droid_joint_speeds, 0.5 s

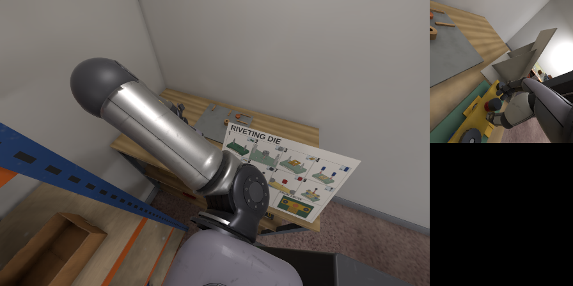R joints 127 2 -38 107 9 -58 138, 295 -379 114, 0 -2 -100, -100 -1 0, 36, tips 12 15 104, 20 64 105, 5 64 105, -9 34 54. Torso joints 838. Base. Head -67 55. Camera 79 -68 650, 22 -52 -82, -92 -39 0

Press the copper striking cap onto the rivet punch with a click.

[0.14, -0.01, -0.11, 0.10, -0.29, 0.19, -0.35, 0.51, 0.000, 0.000, 0.000, 0.000, 0.000, 0.000, 0.000, 0.000, 0.000, 0.000, 0.000, 0.002, -0.001, 0.000, 0.000, 0.000, 0.00, 0.00]
